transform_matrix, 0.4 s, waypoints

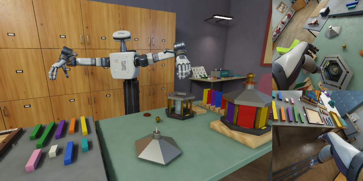R 601 -271 282, 0 0 -100, 100 0 0, 96, tips 15 -12 123, 21 106 124, 4 106 125, -13 107 122, -28 104 102. L 440 579 273, 0 0 -100, -97 -26 0, 68, tips 15 -5 125, 22 -90 127, 4 -86 126, -12 -68 118, -26 -74 109. Base. Camera 1306 611 368, -91 -35 -21, -35 93 -4
right matrix: 0.001 1.000 0.000 0.601 1.000 -0.001 0.000 -0.271 0.000 0.000 -1.000 0.282; gripper: 0.096; thumb: 0.015 -0.012 0.123; index: 0.021 0.106 0.124; middle: 0.004 0.106 0.125; ring: -0.013 0.107 0.122; little: -0.028 0.104 0.102
left matrix: 0.255 -0.967 0.000 0.440 -0.967 -0.255 0.001 0.579 -0.001 0.000 -1.000 0.273; gripper: 0.068; thumb: 0.015 -0.005 0.125; index: 0.022 -0.090 0.127; middle: 0.004 -0.086 0.126; ring: -0.012 -0.068 0.118; little: -0.026 -0.074 0.109
base: 0.000 0.000 0.000

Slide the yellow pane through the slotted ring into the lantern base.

right matrix: 0.001 1.000 0.000 0.601 1.000 -0.001 0.000 -0.271 0.000 0.000 -1.000 0.283
left matrix: 0.255 -0.967 0.000 0.441 -0.967 -0.255 0.001 0.580 -0.001 -0.001 -1.000 0.274; gripper: 0.096; thumb: 0.015 0.013 0.123; index: 0.024 -0.105 0.125; middle: 0.006 -0.106 0.125; ring: -0.010 -0.039 0.070; little: -0.021 -0.038 0.060
